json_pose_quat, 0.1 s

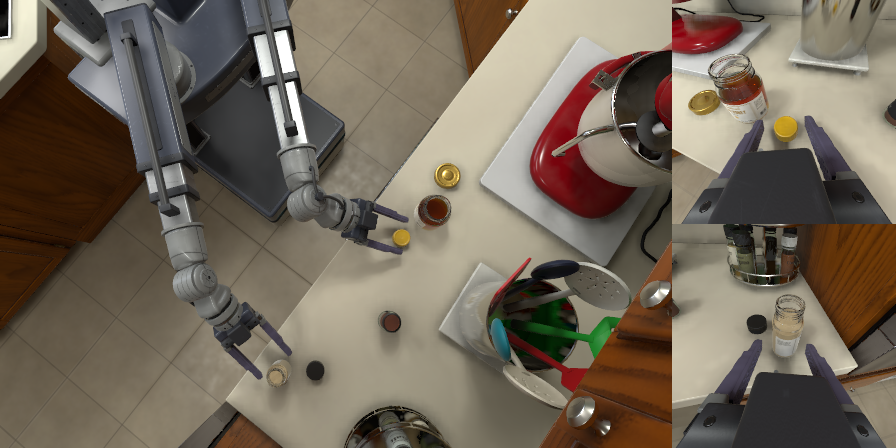R 625 -505 955, 81 -21 -54, -25 -97 -1, 64. L 681 -132 948, 74 34 -57, 42 -91 0, 60. Camera 650 -319 1887, -10 13 -99, 80 60 0
{"right": {"position": [0.625, -0.505, 0.955], "rotation": [0.059, 0.871, -0.113, 0.475], "gripper": 0.064}, "left": {"position": [0.681, -0.132, 0.948], "rotation": [0.098, -0.866, -0.193, -0.451], "gripper": 0.060}}

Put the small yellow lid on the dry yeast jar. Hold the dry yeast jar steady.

{"right": {"position": [0.644, -0.510, 0.952], "rotation": [0.058, 0.875, -0.114, 0.467]}, "left": {"position": [0.688, -0.130, 0.937], "rotation": [0.094, -0.878, -0.195, -0.426]}}
